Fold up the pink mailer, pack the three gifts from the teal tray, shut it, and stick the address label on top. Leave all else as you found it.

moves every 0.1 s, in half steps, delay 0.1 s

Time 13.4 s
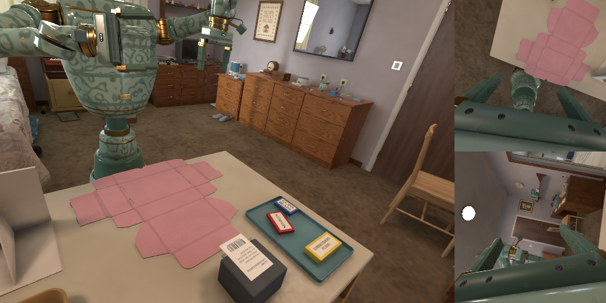C527 R461513411598492520517586452110e338527420 L495532468496600497434495425110e496488542

R471538530408460516500e513466496
R463546514418460519500e513464496
R457548501425462522500e515464496
R451546488433464524500e512466498
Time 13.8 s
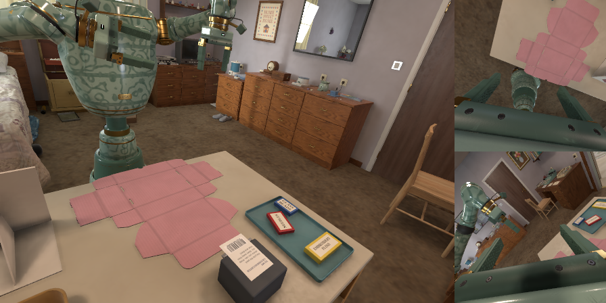C527 R455521418587524543531542415110e340520419 L495532468496600496434495425110e496488542

R448540482441468525500e508466499
R445536475447470526500e508468499
R444528471455474525500e506470499
R446520469463478527500e506474501
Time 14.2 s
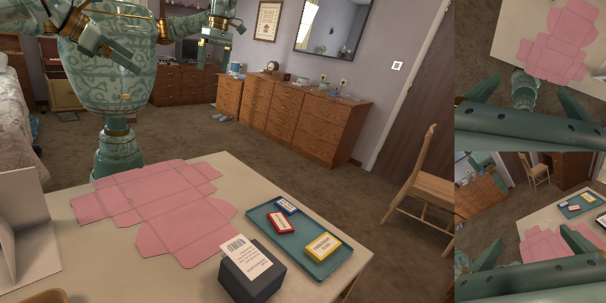C527 R445529414569558544547510413110e342513418 L495532468496600496434495425110e496488542

R448512471470480525500e508474501
R452506474476482522500e508476501
R457504477481486519500e506480501
R465502480483490518500e506484501
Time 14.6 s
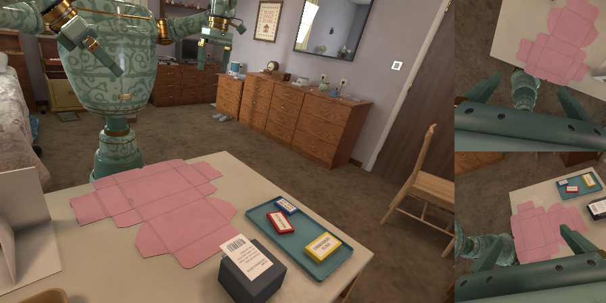C527 R433532407551577538559501419110e342508418 L495532468496600496434495425110e496488542

R470500485488492514500e504486501
R477498490492494511500e504488501
R483496493495496507500e502492500
R490498496
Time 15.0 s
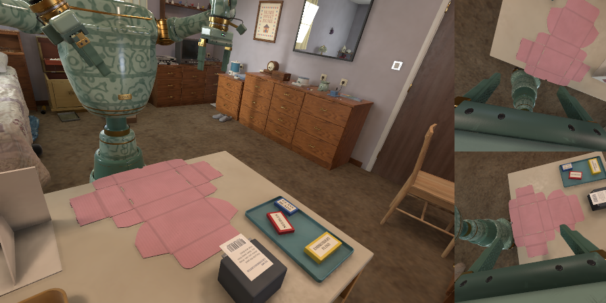C527 R427533403540585533564500423110e343506419 L495532468496600497434495425110e496488542

R496498499498500502500
hold
hold
hold
